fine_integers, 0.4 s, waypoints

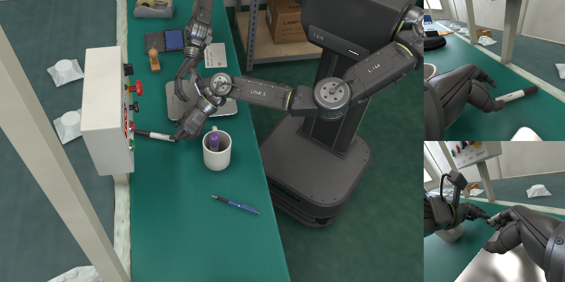R 460 -284 78, 35 74 -57, 90 -43 0, 36, tips 13 15 104, 18 63 106, 3 63 105, -10 64 102, -23 65 92. L 584 -257 48, 27 -60 -75, -91 -41 0, 20, tips 13 -17 104, 13 -62 105, 5 -37 62, -8 -34 56, -18 -33 50. Camera 1110 297 1025, -47 -37 -81, -61 79 -1
45986,-28359,7848,-20424,-12939,-10587,3566,1277,1509,10427,1780,6337,10553,292,6333,10525,-1049,6357,10239,-2348,6523,9186,58370,-25653,4807,22091,-14275,8327,2008,1250,-1656,10419,1277,-6189,10523,537,-3659,6234,-821,-3367,5567,-1807,-3273,5028

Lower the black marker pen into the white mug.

45992,-28361,7836,-20423,-12937,-10584,3553,1291,1516,10429,1777,6259,10549,295,6339,10522,-1046,6363,10236,-2348,6490,9186,58737,-26440,864,22101,-14087,8466,1903,1289,-1683,10419,1297,-6091,10521,535,-3666,6251,-825,-3386,5541,-1752,-3261,4951
